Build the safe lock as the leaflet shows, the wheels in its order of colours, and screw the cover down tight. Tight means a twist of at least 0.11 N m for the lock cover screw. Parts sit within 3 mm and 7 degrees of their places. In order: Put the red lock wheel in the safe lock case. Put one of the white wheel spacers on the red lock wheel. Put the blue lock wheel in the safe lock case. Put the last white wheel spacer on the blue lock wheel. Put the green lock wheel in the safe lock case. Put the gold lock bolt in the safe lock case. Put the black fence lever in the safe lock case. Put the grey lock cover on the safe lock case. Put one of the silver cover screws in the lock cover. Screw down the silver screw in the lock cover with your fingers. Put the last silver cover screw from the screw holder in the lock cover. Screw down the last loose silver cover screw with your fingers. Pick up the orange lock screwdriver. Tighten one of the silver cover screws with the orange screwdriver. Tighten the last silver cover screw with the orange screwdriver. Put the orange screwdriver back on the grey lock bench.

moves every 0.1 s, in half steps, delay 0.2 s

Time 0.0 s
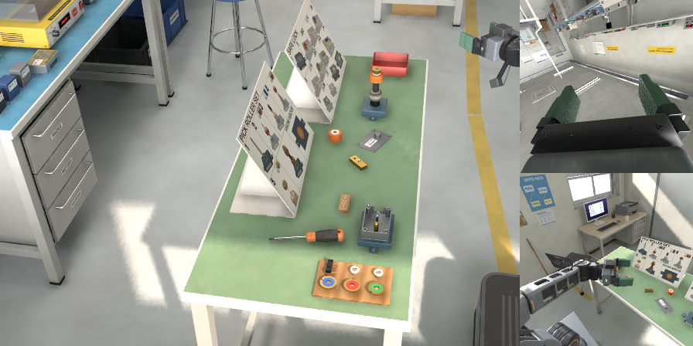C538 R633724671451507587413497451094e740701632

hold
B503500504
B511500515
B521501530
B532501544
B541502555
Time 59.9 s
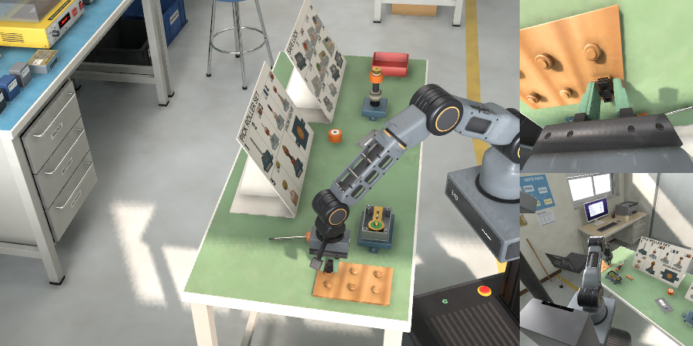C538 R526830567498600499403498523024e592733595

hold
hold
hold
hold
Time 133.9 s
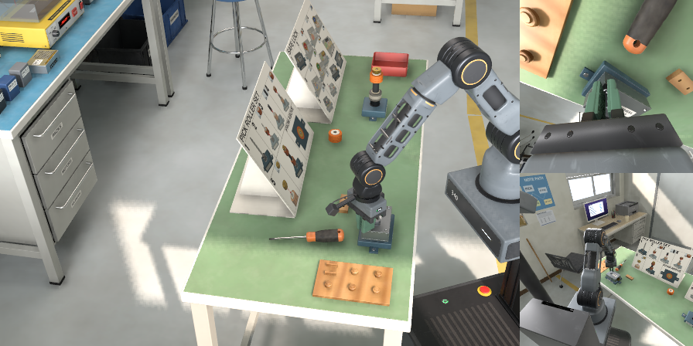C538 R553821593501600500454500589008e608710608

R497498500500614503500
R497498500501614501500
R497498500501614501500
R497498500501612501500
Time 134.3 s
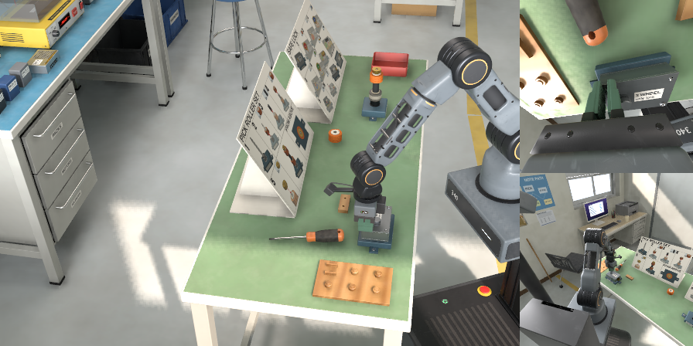C538 R553821592500600500535500594008e609710608

R497498500501612501500
R497498500501614501500
R499498501501614501500
R499498501501614501500
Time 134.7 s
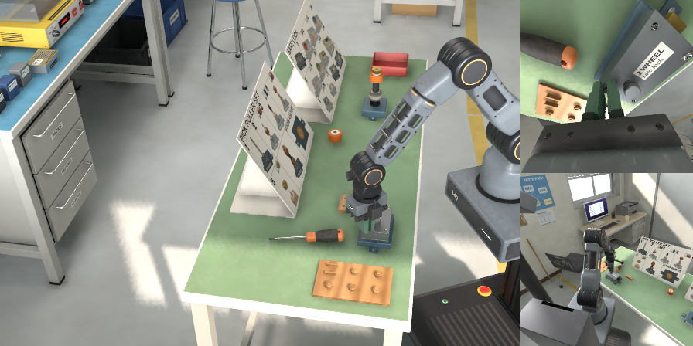C538 R553821592501600500593499538008e608710608

R499498501501614501500
R499498501501612501500
R499498501501612501500
R499498501501604501514
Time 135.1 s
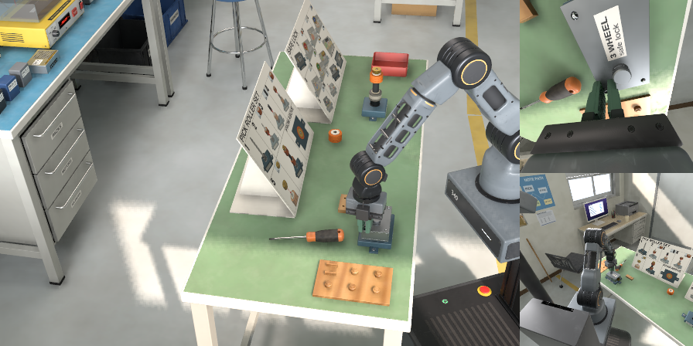C538 R553821592500600500590500456008e608710608

R499498501501568501504
hold
R500498500500504500500
hold
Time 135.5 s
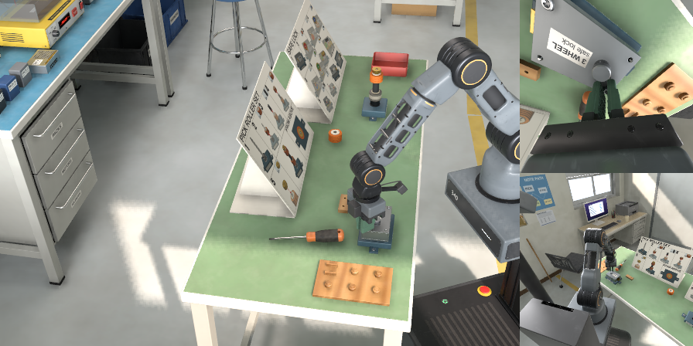C538 R552821592500600500549500413012e608710608

hold
hold
R499500499500452500500
R496500496500406500500
R498500496499390499500
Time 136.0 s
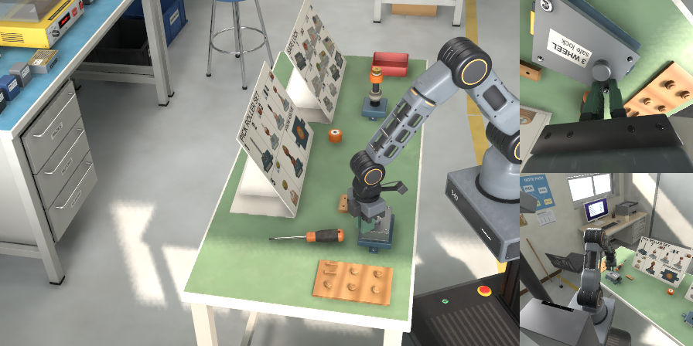C538 R552821592500600500548500412012e609710609

R501500499499388499500
R503500503499388499500
R503500503500388500500
R502500504500386500500
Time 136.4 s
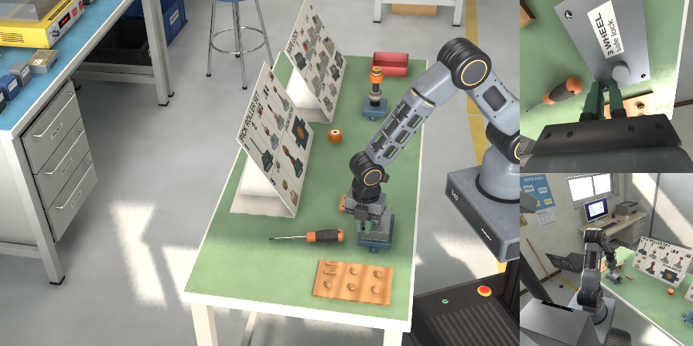C538 R552821592500600500595500469012e608711608

R499500504499388499500
R497500503499388499500
R496500502499388499500
R497500500499386499500
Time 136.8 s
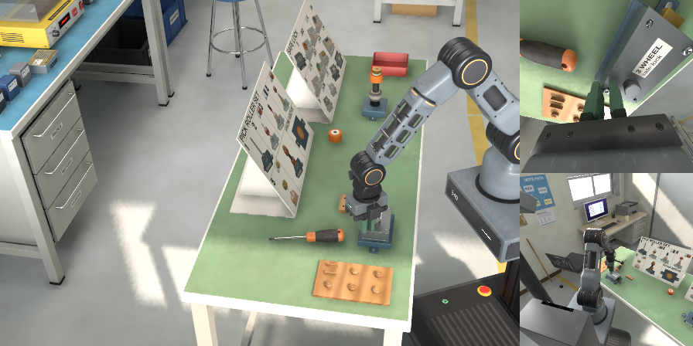C538 R552821593500600500587500550012e608710608

R497500500499388499500
R497500497497386500500
R498500496499386501500
R500500497500388500500
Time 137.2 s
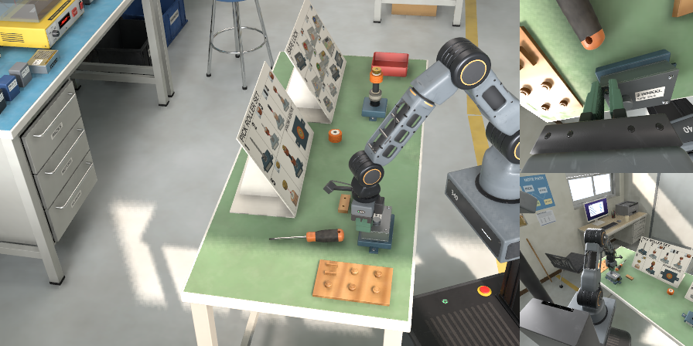C538 R552821593500600500522500598012e608711609

R503500497500386500500
R503500497499386499500
R503500500499388499500
R503500500499388499500
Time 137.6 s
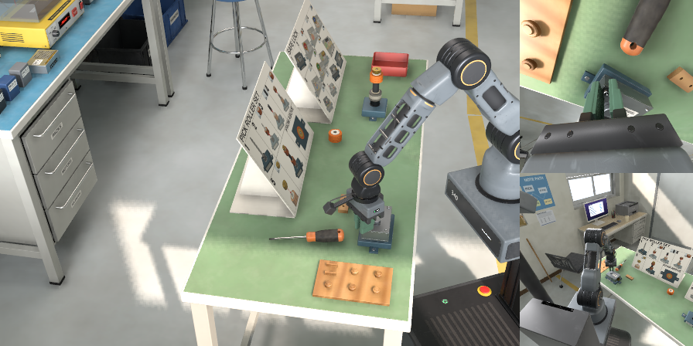C538 R552821592500600500442500581012e608711608

R503500503500388500500
R503500503500386500500
R500500503499388499500
R499500504499388499500
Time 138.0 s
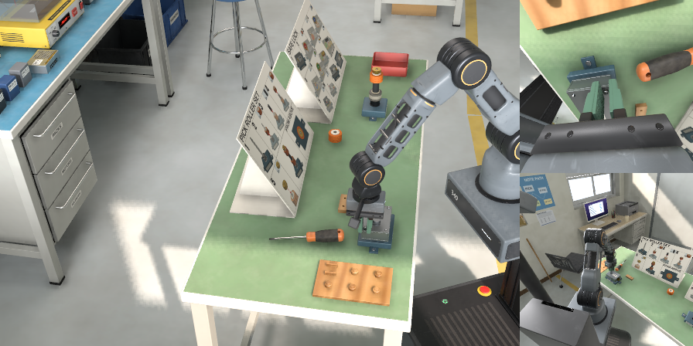C538 R552821592500600500401500512012e608711608

R497500503499386499500
R499500501499386501500
R497500500499388501500
R500498500499388499500
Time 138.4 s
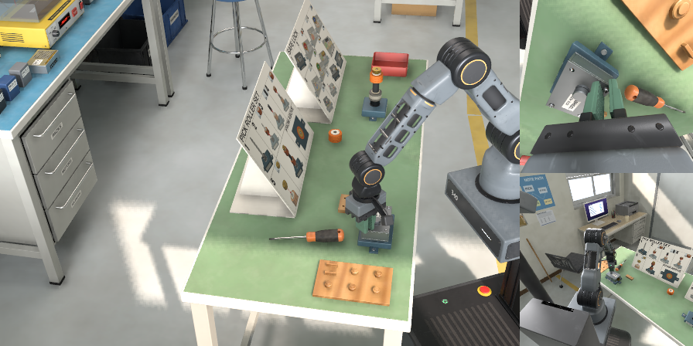C538 R552821593501600500425501434012e608711609

R503500500499394499488
R503500500500434500500
R501500499500476500500
hold
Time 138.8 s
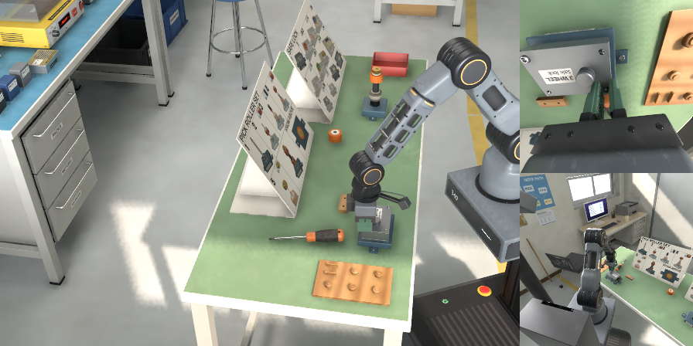C538 R552821593500600500496500400012e608711609

R500500500500508500500
R500500500500546500500
R500500500500588500500
R500500500501608501500
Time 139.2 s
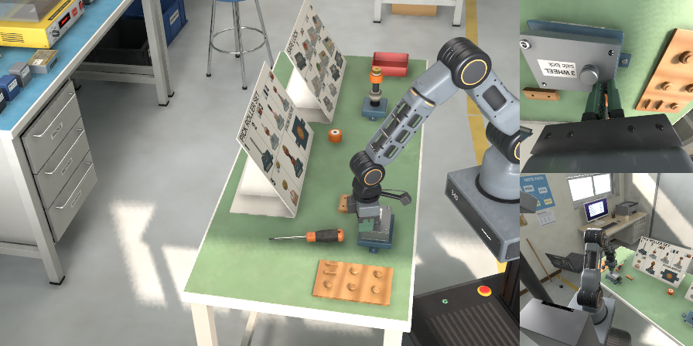C538 R552821592500600500505500400008e608711608

R500500500501614501500
R501500499501614501500
R501498499500612500500
R500498497500612500500
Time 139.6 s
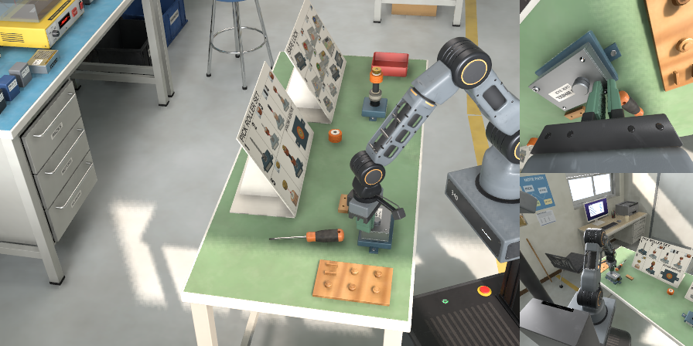C538 R553821593500600500429500430008e609710609

R499498499500614500500
R499498499500612500500
R499498499501614501500
R499498499501612501500
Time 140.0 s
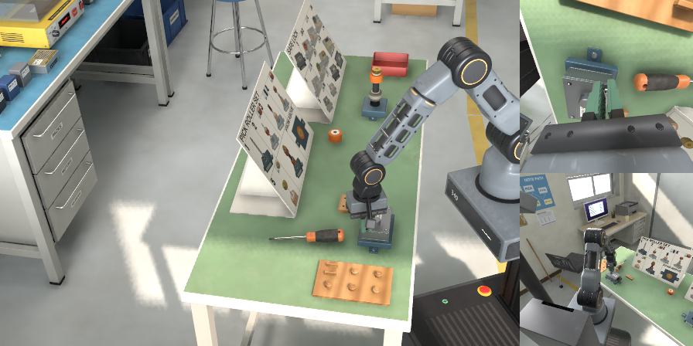C538 R553821593500600500400500494008e608710609

R499498499501612501500
R497498497500612500500
R497498497500612500500
R496498499501612501500
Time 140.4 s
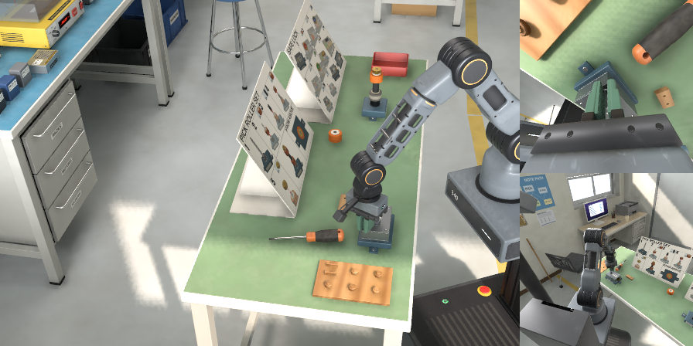C538 R553821593500600500437500577008e608710608

R497498500501614501500
R497498500500614503500
R497498500500614503500
R497498500501612501500
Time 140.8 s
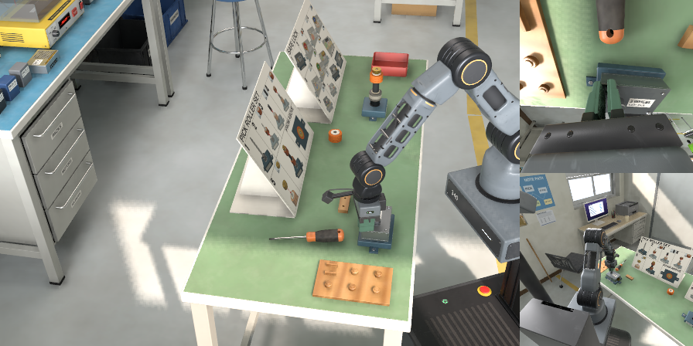C538 R553821592501600500504500600008e608711608

R497498500501614501500
R497498500501612501500
R497498500501612501500
R499498501501614501500
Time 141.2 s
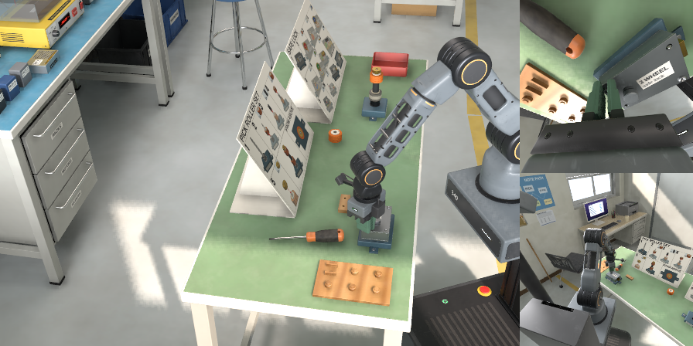C538 R553821592500600500577500564008e608710608

R499498501501614501500
R499498501501612501500
R499498501503614500500
R499498501503612500500
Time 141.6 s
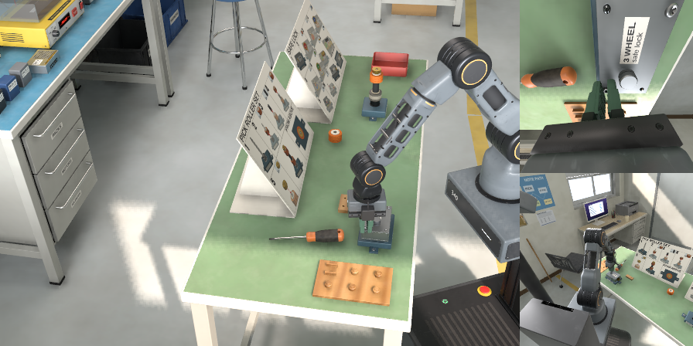C538 R553822592500600500599500487008e609710608

R499498501501604501514
R499498501500568500504
hold
hold
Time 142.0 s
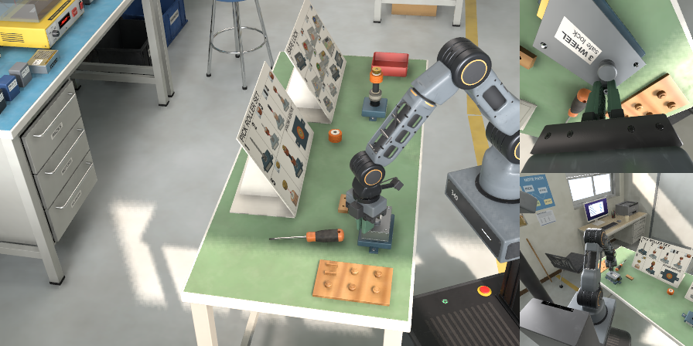C538 R553821592500600500558500418008e608711608

hold
hold
hold
hold
R500500497500454500500
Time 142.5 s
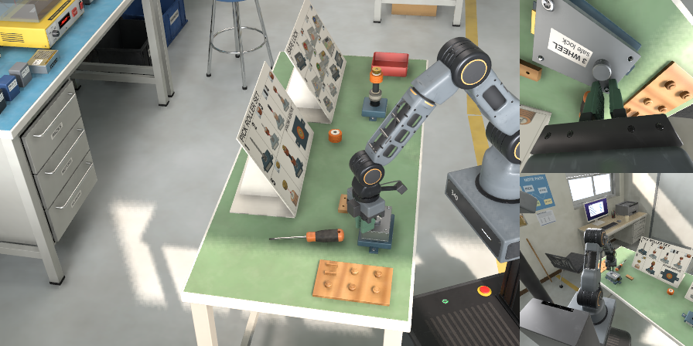C538 R552821593501600500549500413012e608711609

R497500494500408500500
R498500496500388500500
R501500499497386500500
R503500503497388500500
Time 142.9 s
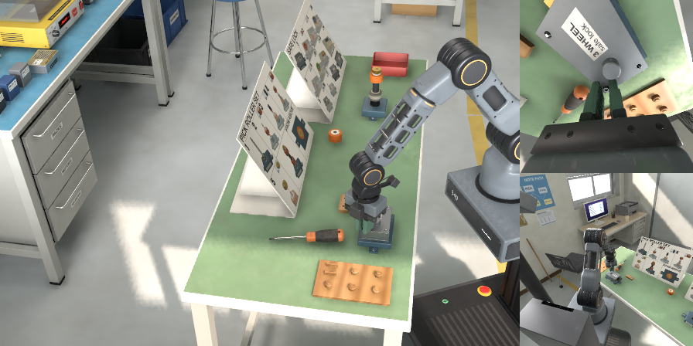C538 R552821592500600501586500450012e608711608

R502500504499388499500
R502500504500388500500
R500500503500386500500
R499500501499386499500
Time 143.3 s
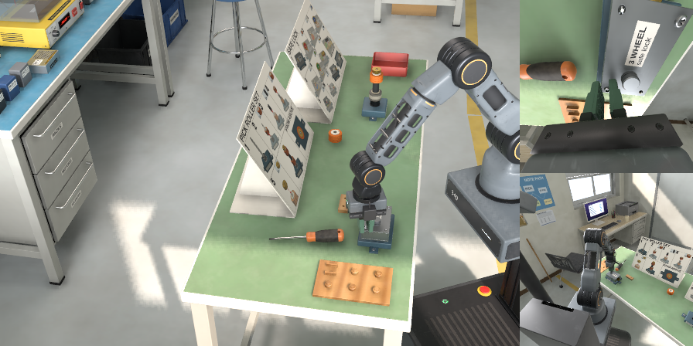C538 R552821592500600500598500520012e608710608

R497500503499388499500
R496500502499388499500
R497500500500386500500
R497500497500388500500
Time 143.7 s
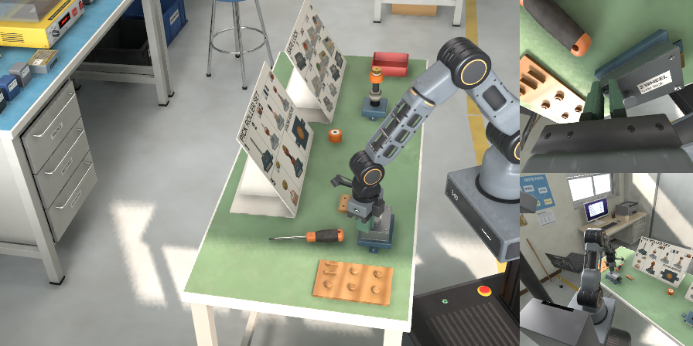C538 R552821593500600500551500586012e608711609

R498500496499388499500
R500500497499388499500
R501500496499386499500
R503500497500386500500
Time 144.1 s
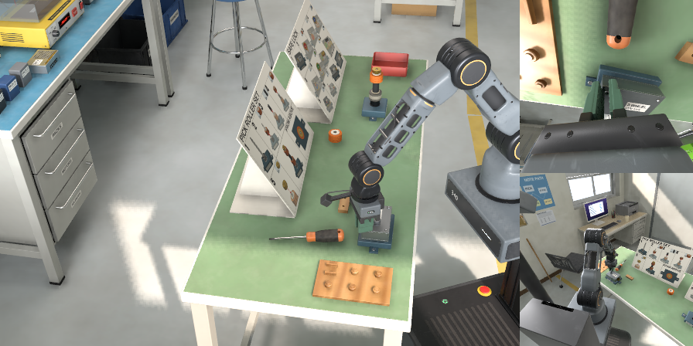C538 R552821592500600500470500596012e608711608

R503500500500388500500
R504500501499388499500
R504500501499388499500
R501500501497386500500
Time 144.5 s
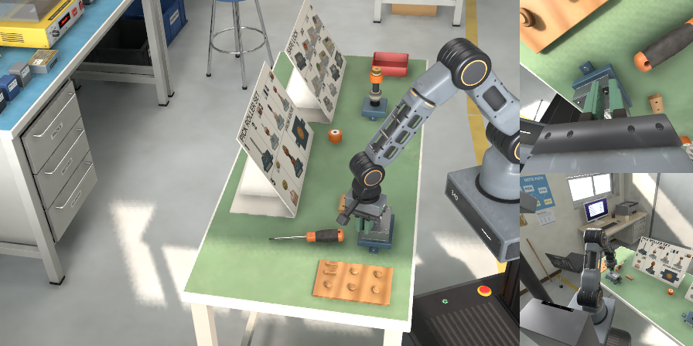C538 R552821592500600500409500542012e608711608

R500500503497388500500
R499500504500388500500
R499500504500388500500
R497500503499388499500
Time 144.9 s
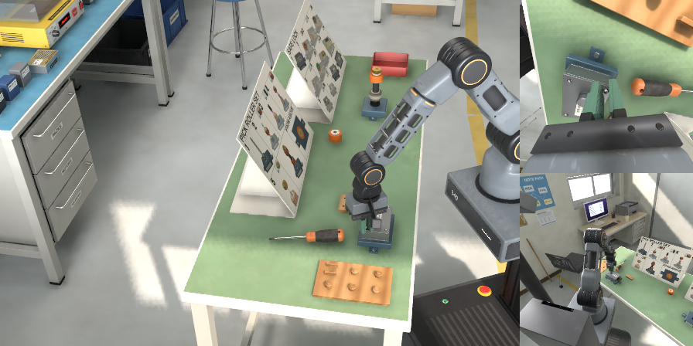C538 R553821592500600500408500461012e608710608

R497500500499386499500
R500500500500386500500
R504500498500394500488
R504498498499434499500
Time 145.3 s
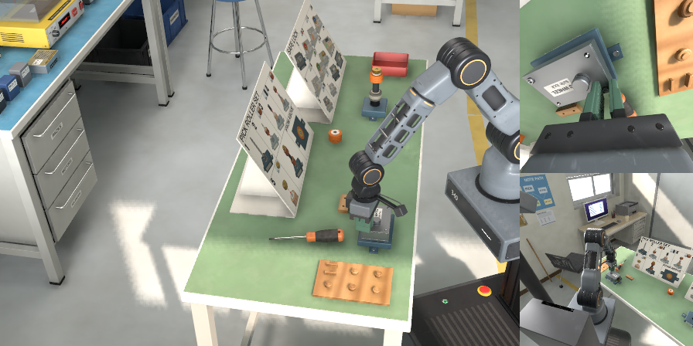C538 R552821593500600500467500406012e608711609

hold
hold
hold
hold
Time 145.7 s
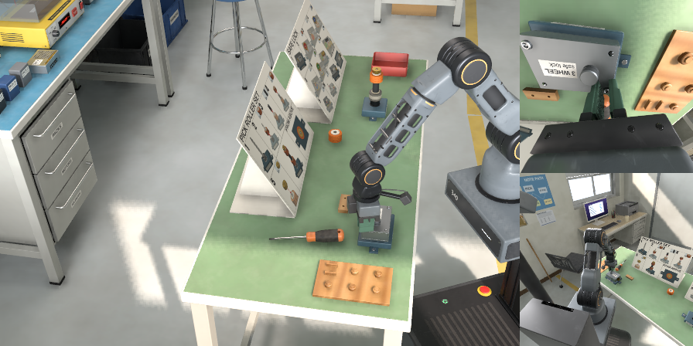C538 R553821592501600500506500400011e608710608

R500500500500508500500
R500500500501546501500
R500500500501588501500
R500500500501608501500
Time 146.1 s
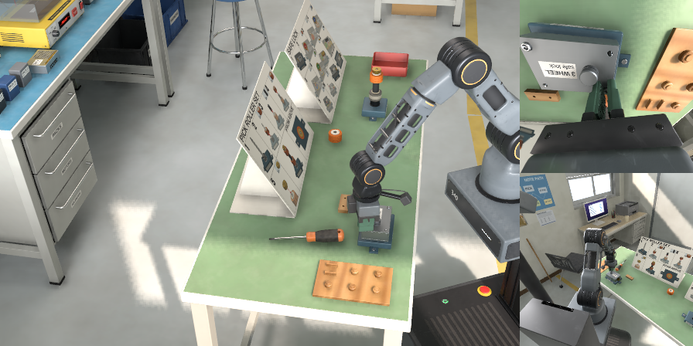C538 R553821592501600500500500400008e608710609

R500500500501612501500
R500500500501612501500
R500500500500612500500
R500500500500612500500
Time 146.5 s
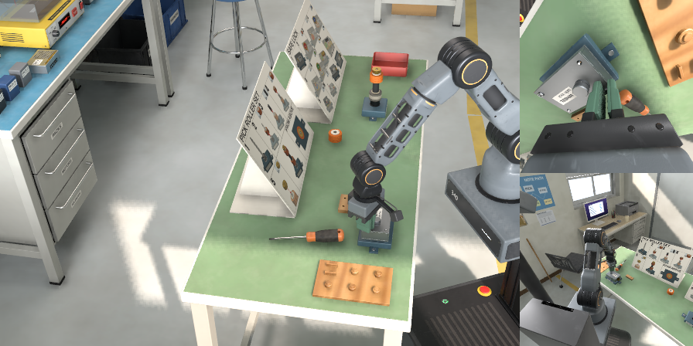C538 R553821592500600500429500429008e609710608

R500500500500614500500
R500500500501614501500
R500500500503612500500
R500500500501612499500
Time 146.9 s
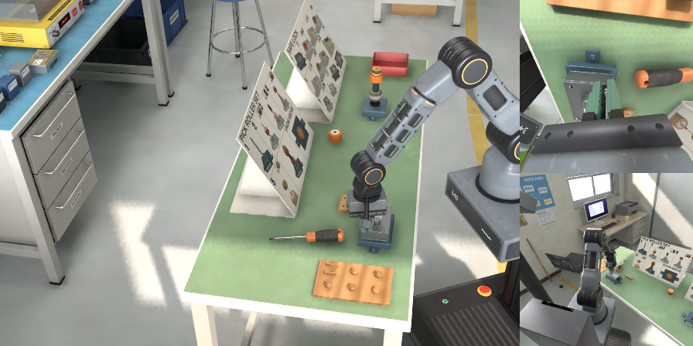C538 R553821592500600500400500505007e609710609

R499500499500612500500
R499500499501614501500
R499500499501614501500
R500500500501614501500
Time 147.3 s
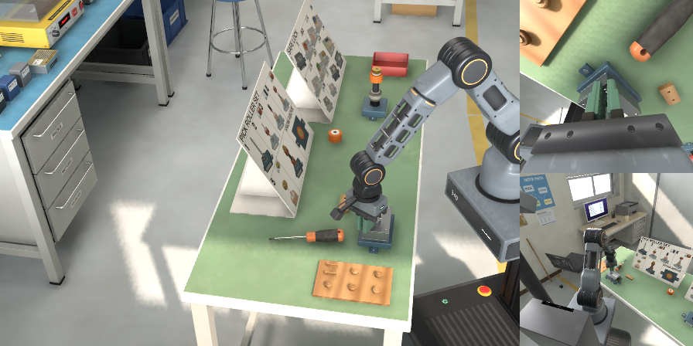C538 R553821592500600500436500577007e609710608

R500500500500614503500
R500500500501614501500
R500500500500614500500
R500500500500614500500
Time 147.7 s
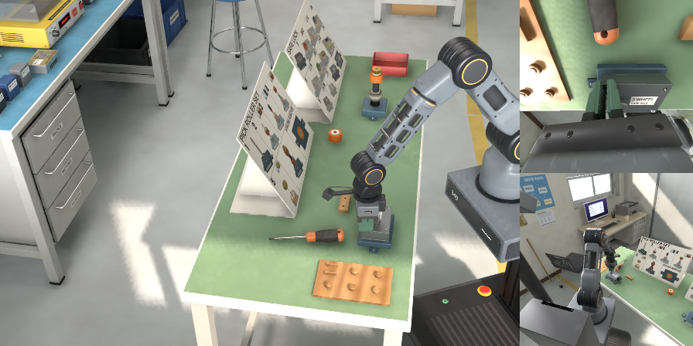C538 R553821592500600500525500597007e609710608

R500500500501614501500
R500500500501612501500
R500500500501612501500
R500500500500612500500
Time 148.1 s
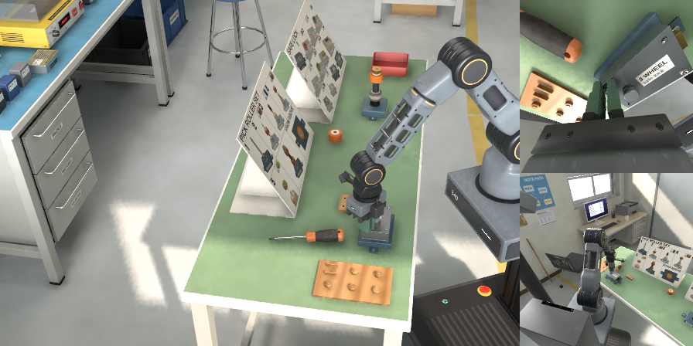C538 R553821592500600500583500555007e609710608

R500500500500612500500
R499500501501614501500
R499500501501614501500
R499500499501614501500
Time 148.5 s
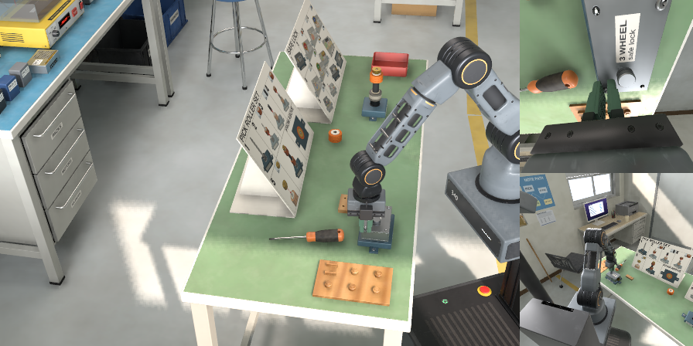C538 R553821592500600500597500477008e609710609

R499500499501606501514
R500500500500566500505
R500500500500526500500
hold
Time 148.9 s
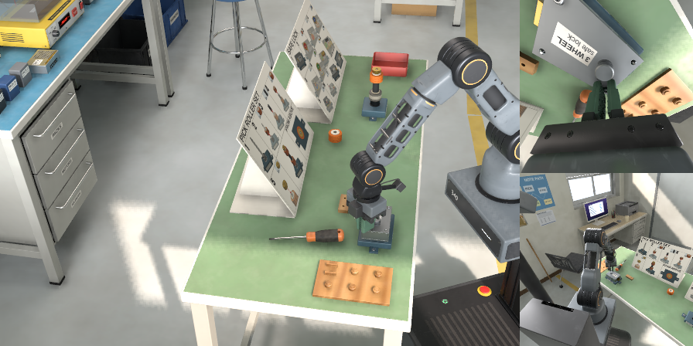C538 R553821592500600500553500415008e609710608

hold
hold
R499484504503492500500
R496472510506480500500
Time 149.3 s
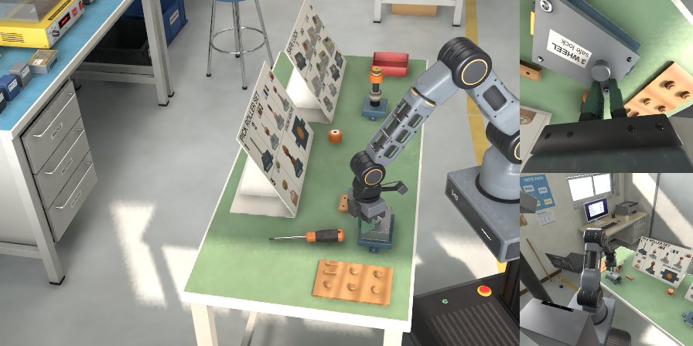C538 R553821592500600500548500412013e609710608

R492472517510462501500
R490480523516444501500
R488484525517436502500
R490486526517436502500
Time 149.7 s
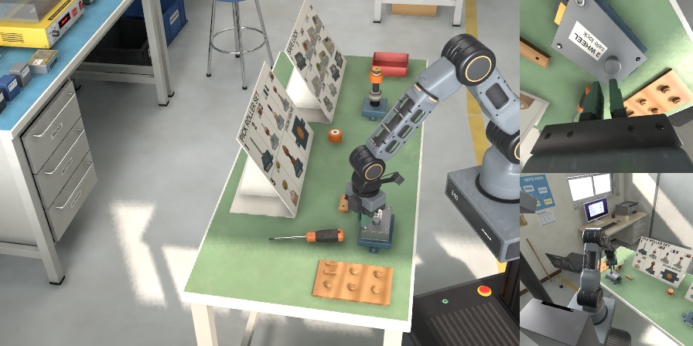C538 R552817595499600506565505424013e611709609

R488488527518436501500
R485488525518436501500
R485488522518436501500
R485488522518436501500
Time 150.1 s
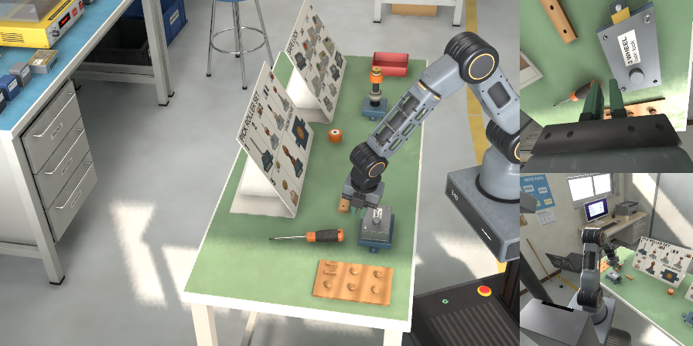C538 R549814601492598517592513464013e612708609

R484490520518438498500
R485490519521438495500
R484490518524438492500
R484492515524438492500
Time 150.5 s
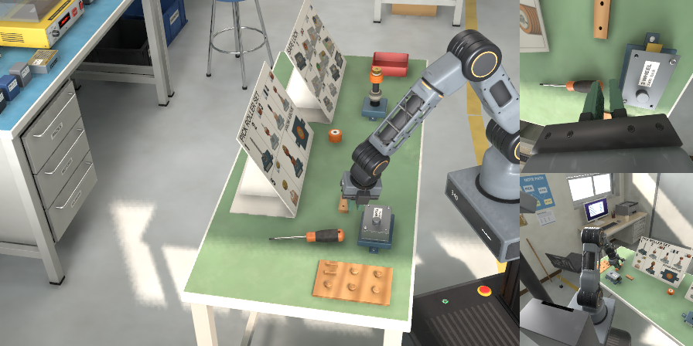C538 R546811605483595525598514512013e614707610

R482494513525438493500
R481494512525438493500
R481494509522438493500
R481496509524438492504
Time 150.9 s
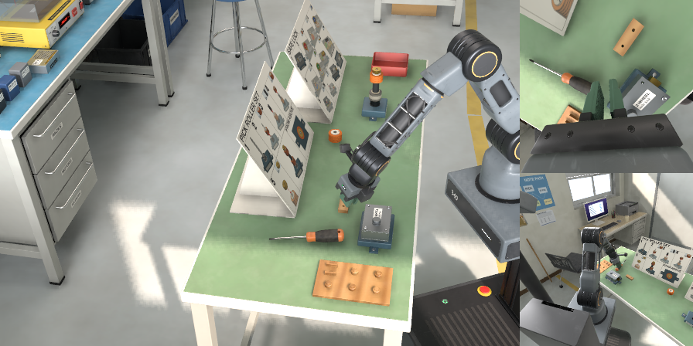C538 R542809609473591533579501561013e614707610

R482496508525440491500
R482496505525440491512
R482498505528440490500
R482498505529442489510
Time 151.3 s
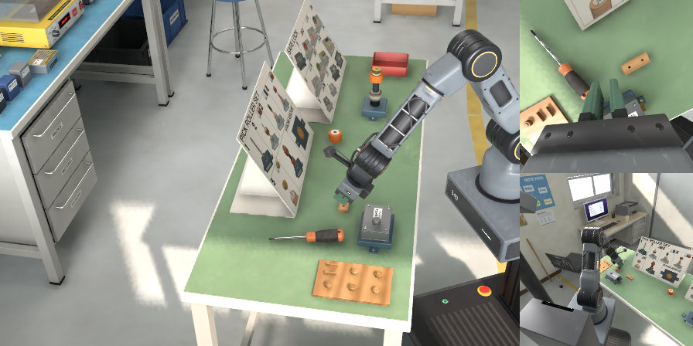C538 R538809610465587535548485586019e614707610

R482498502529442489500
R482498499531442490508
R483500498531442490500
R481502496529442489509
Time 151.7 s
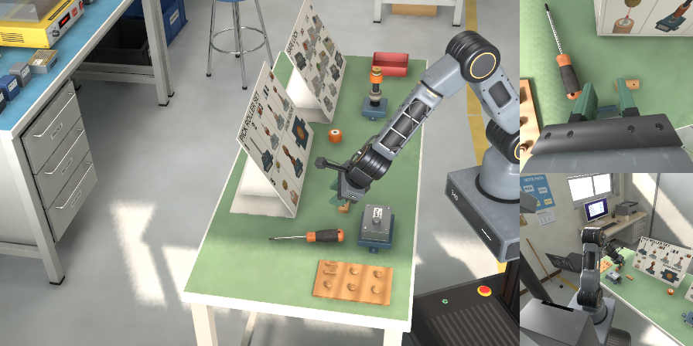C538 R534808611456582536506463593037e613707610

R481502496529442489500
R483504495529442489500
R484504494532442489500
R486504492536444490500
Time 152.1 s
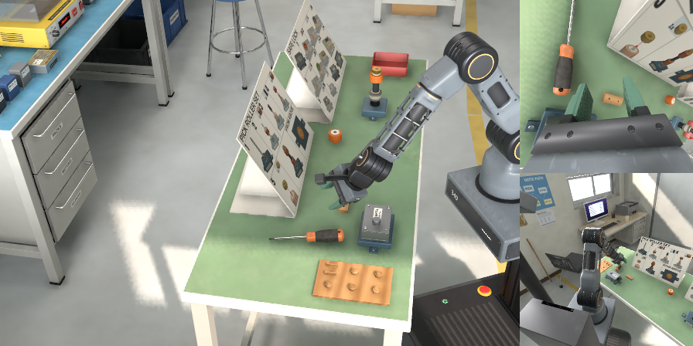C538 R530809610447578533465445575050e612708610

R486504492536446490500
R487506491536446490500
R487506491535444492500
R488508489534446490500
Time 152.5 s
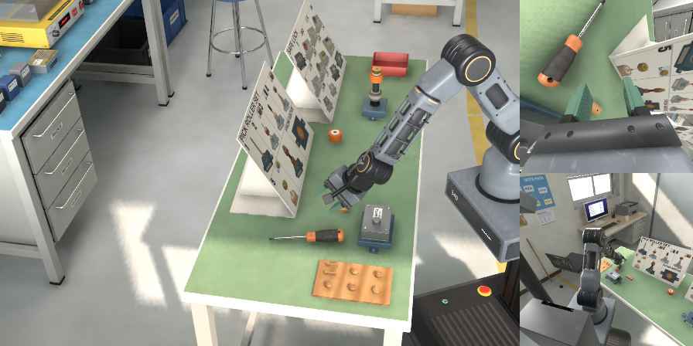C538 R527810609441575530435434537050e611709609

R488508489536446490500
R487508488536446490500
R490508488536446490500
R492508488535446492500
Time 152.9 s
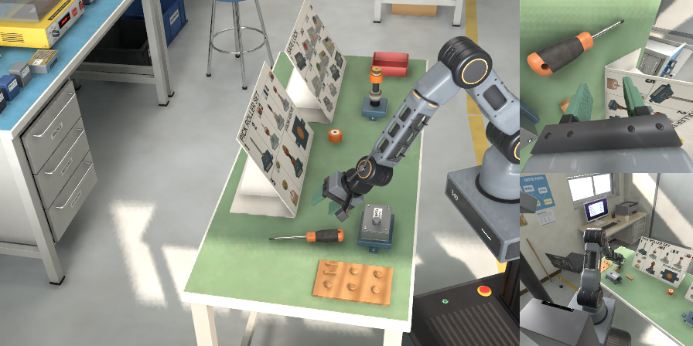C538 R525811606435572524424435490050e609710609

R494510486537446493500
R494508486538446494500
R492508485538446494500
R495510485539446496500
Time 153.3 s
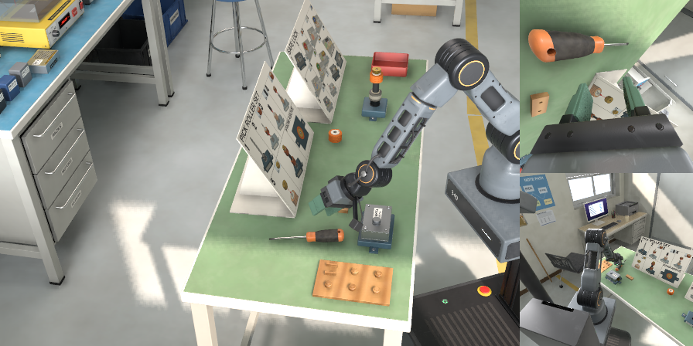C538 R523813603431571517434450444050e607711609

R495512485539448496500
R496512483541448494500
R497510486538448494500
R498512487535450494500
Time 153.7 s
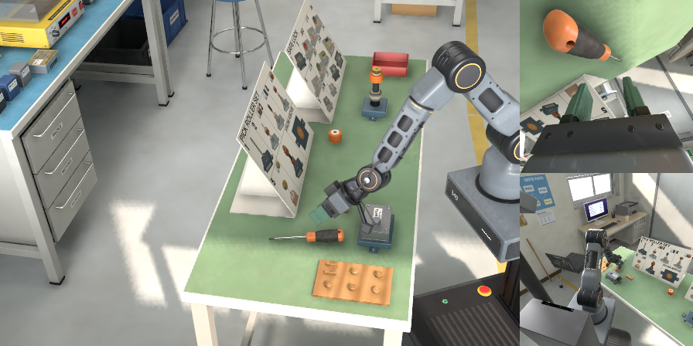C538 R522816600429570510462474411050e605713608

R498518490528460496500
R498522490518476498500
R498516496507490498500
hold
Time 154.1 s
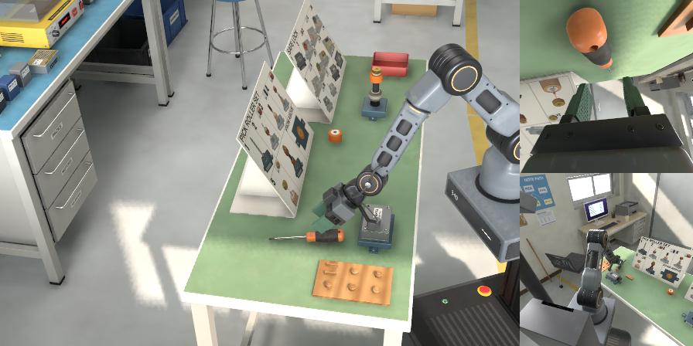C538 R521819598429571504493498400050e603714608

R501500501500500500500
hold
hold
hold
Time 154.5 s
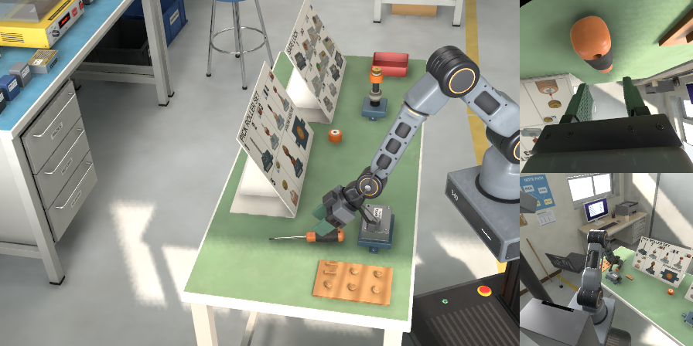C538 R521820597430571503496500400050e602715608

hold
R501514499
R503530500500502500500
R503540500
R503538500
R500532500
